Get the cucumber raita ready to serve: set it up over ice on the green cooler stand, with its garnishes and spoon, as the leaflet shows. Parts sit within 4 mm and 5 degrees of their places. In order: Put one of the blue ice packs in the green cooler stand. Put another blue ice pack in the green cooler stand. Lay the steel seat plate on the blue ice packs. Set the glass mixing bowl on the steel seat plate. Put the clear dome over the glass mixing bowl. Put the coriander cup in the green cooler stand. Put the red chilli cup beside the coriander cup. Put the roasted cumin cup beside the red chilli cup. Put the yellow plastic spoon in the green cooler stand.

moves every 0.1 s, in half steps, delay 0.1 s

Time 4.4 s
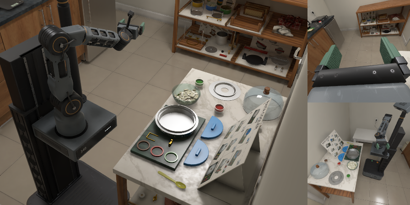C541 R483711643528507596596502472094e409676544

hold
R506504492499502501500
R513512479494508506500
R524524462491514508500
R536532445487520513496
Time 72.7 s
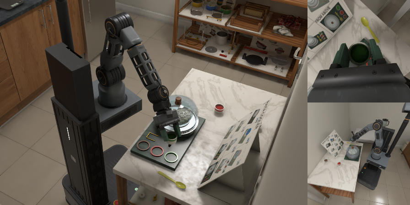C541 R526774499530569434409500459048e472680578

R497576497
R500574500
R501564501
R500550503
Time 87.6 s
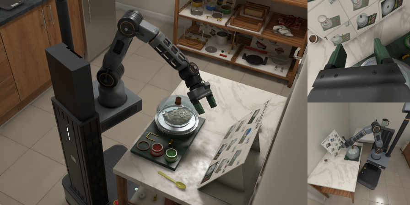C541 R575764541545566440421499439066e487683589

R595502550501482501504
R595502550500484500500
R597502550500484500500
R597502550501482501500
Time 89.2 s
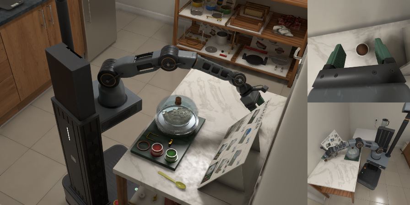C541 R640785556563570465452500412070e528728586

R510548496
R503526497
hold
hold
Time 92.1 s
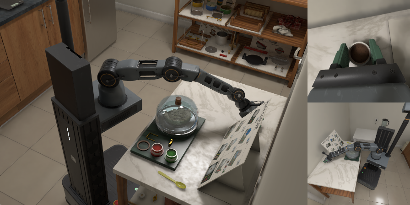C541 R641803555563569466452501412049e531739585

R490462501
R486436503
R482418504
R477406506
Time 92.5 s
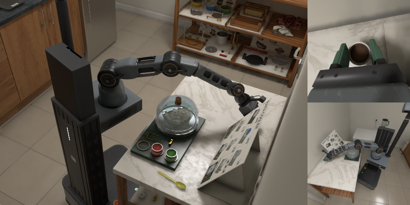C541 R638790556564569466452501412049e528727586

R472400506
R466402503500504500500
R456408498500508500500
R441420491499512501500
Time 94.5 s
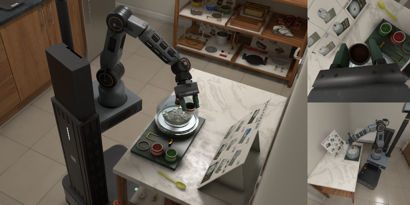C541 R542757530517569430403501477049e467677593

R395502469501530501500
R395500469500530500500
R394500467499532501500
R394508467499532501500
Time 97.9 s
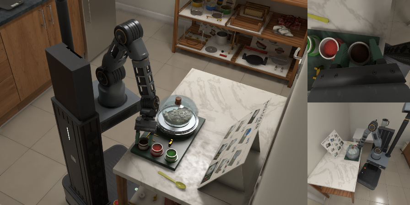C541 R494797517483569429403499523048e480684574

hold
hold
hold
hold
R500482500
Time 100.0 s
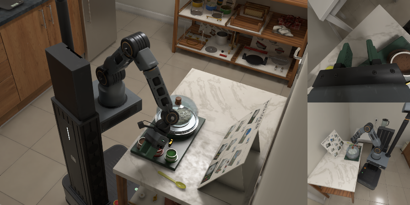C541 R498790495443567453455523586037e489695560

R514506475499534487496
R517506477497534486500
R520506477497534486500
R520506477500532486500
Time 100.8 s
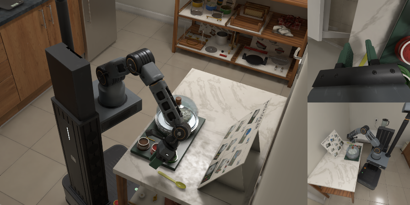C541 R507794485441579484510527596033e494708548

R533508482504532482500
R534508483506530480500
R535510485506530480500
R537510483507530479500
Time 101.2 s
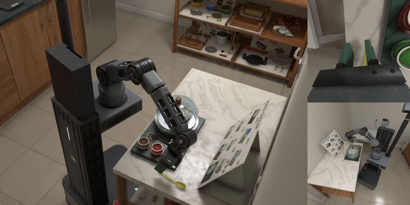C541 R515795481451587500537520591030e495716542

R538508485509528477500
R537508483509524477500
R534510486510522479500
R524520490507516484500
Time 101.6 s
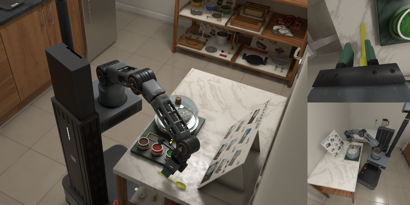C541 R524797477468594515557506582030e495726536

R513526493506508492500
R506518497
hold
hold
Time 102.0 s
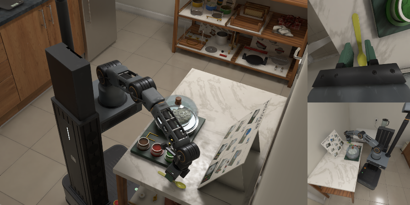C541 R526801476474594520562500579030e495731535

hold
R500500500500502500500
R500504500
R500508500
R499508501
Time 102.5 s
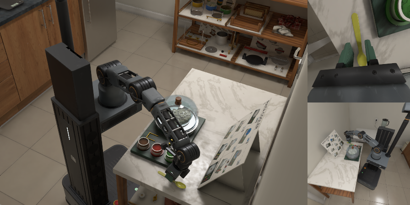C541 R526802476474594520562500578030e496731534

R499508501499502499500
R500508500
R500508500
R501510501
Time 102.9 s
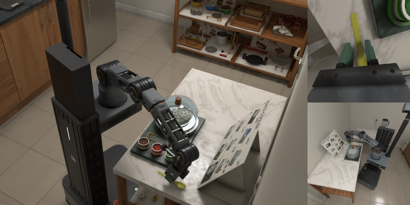C541 R526804476475595520563500577030e495731534

R500508503
R500506500
R499504499
R500506500
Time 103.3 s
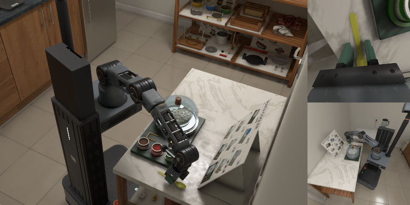C541 R526805476475595520563500578030e496732534

R500504500
R500504500
R500504500
R500500500
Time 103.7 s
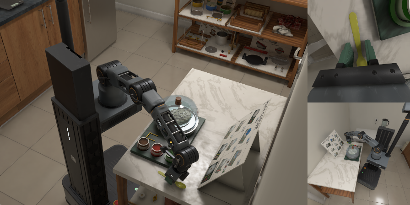C541 R526806476475595520563500578030e496732534

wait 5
R500500500500500500470
hold
hold
hold
hold
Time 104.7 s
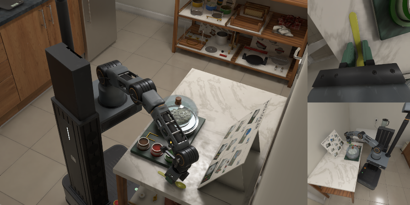C541 R526806476475595520563500578011e496732534

hold
hold
hold
R500480503
R497460506501502501500
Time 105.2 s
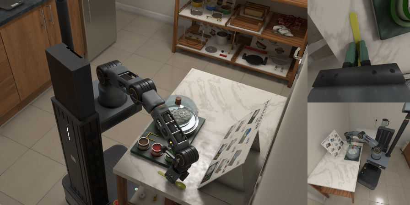C541 R526806476475595520563500578009e495731534

R496438510501510501500
R496430516499518501500
R496448521499526501500
R496474524500534503500
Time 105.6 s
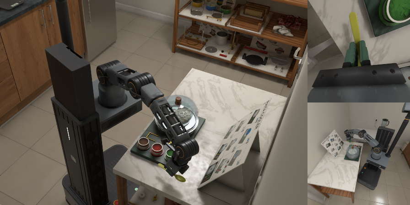C541 R525792479476595522570501571009e493722537

R494490523503536503500
R496492524501536501500
R497494523500536503500
R497494523500536503500
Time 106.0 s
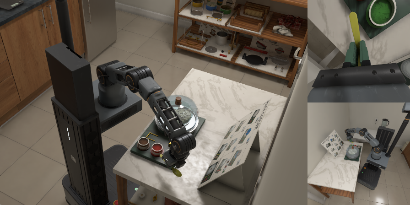C541 R524790484481594528587503549009e491717539

R497496523501538501500
R497494523501538501500
R496494521503536503500
R496494521503536503500
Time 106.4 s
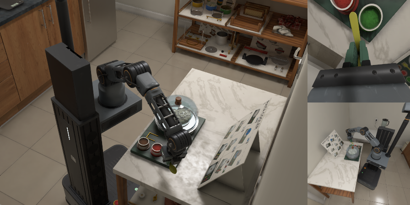C541 R524789489488593534597505522009e489712541

R497494523501536501500
R497492523501536501500
R497494523503536503500
R499494521503536503500
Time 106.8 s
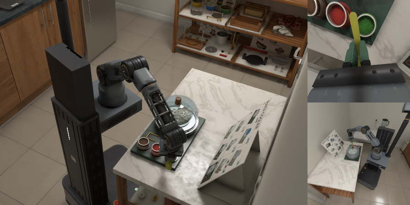C541 R523787494496593538600507494009e486707543

R499494521503536500500
R496494521503536500500
R496494521503536500500
R499494521503536500500
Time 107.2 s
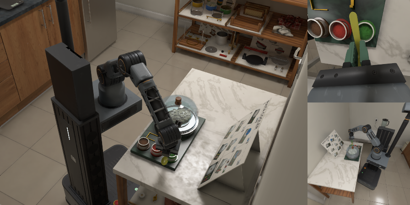C541 R522786499505592539594509467009e483702546

R499494521503536500500
R499494521504536501500
R497492520504536501500
R497492520503534500500
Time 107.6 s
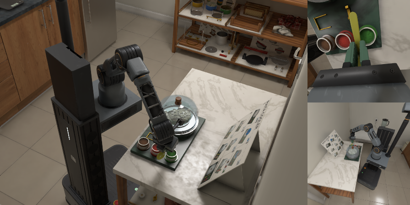C541 R522785504515591539581511442009e480697550

R497494520503534500500
R499494521503536500500
R499494521503536500500
R497494520504536499500
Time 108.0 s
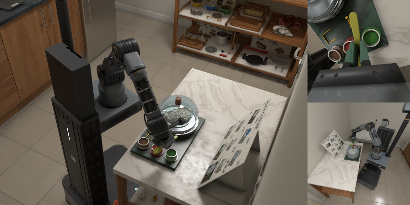C541 R522783508525590535562513422009e477692555

R497494520504536499500
R497494520501536499500
R497492520501536499500
R497492517504536499500
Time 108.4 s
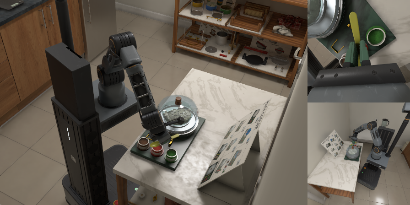C541 R521782513535589529538515409009e473688561

R497494517504536499500
R497494520503536497500
R497494520503536497500
R496494518503536497500
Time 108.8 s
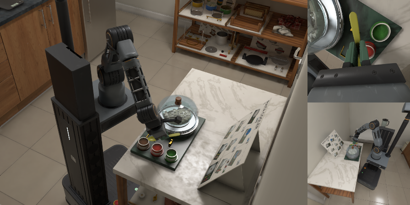C541 R520781517543588520511517402009e470684567

R497494517503536497500
R497492520501536499500
R497492520501536499500
R497496517501534496500
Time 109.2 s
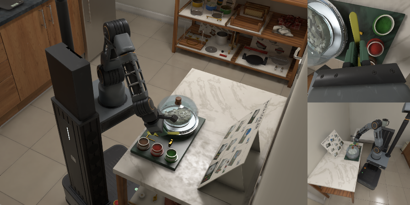C541 R519779521548587509483519403009e466680575

R497504517501534496500
R499516518501532496500
R501540518501524499500
R503562514501516499500
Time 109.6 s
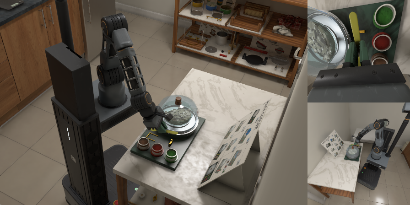C541 R519782525551586497460521411009e466679578

R503562511501508499500
R501548507500504500500
R500524503
hold
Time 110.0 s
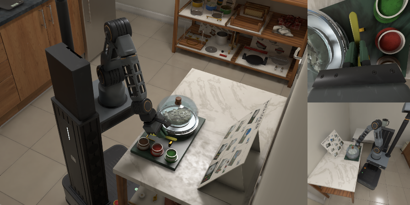C541 R519794527551586495455522414009e470682572

R499500501
hold
R500502500
R501516501500498500500
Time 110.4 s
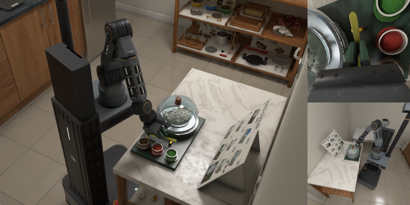C541 R519794527551586495455521414009e470682572

R501528504503496500500
R500526503
R500518500
R500510500
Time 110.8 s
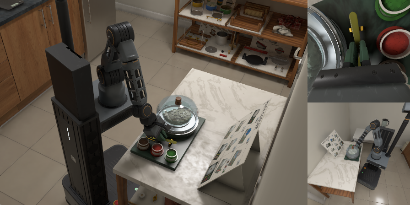C541 R519799528551586497456523413009e472684568

hold
hold
R500500500
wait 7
R500500500500500500511
hold
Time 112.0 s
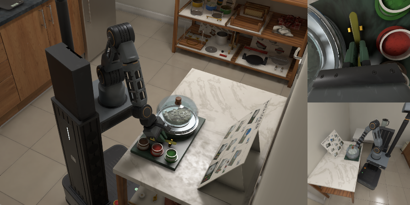C541 R519799528551586497456522413009e472684568

hold
hold
hold
hold
R500484500
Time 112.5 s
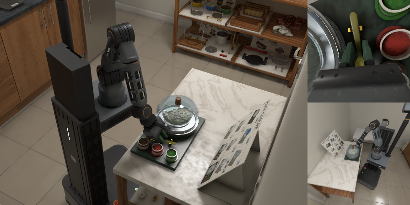C541 R519799528551586497456522413020e472684568

R500466497500500500504
R496444493
R492428486500500500529
R480426466
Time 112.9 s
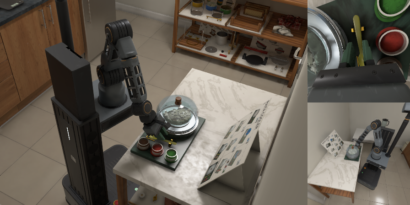C541 R519790526551586497456522413020e467680576

R470432448500500500540
R465444436500500500540
R465458436500500500540
R470470448500500500540
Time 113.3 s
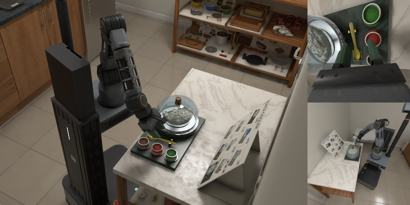C541 R512776515551586497456523413050e463679577

R479480462500502500540
R490488482
R497496494
hold
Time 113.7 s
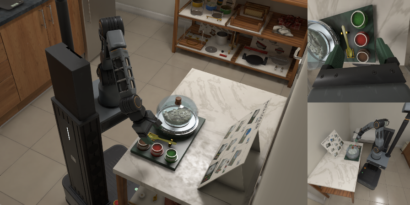C541 R509772508551586496456523413086e462680575

hold
hold
hold
hold
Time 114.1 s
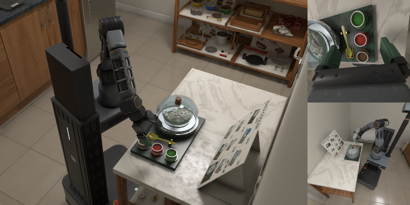C541 R508772508551586496456523413094e462680575

hold
hold
hold
hold
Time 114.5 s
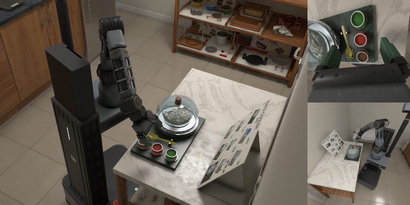C541 R509772508551586496456523413094e462680575

hold
hold
hold
hold
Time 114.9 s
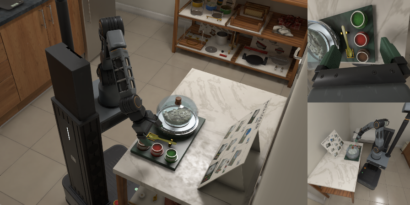C541 R509772508551586496456523413094e462680575

done
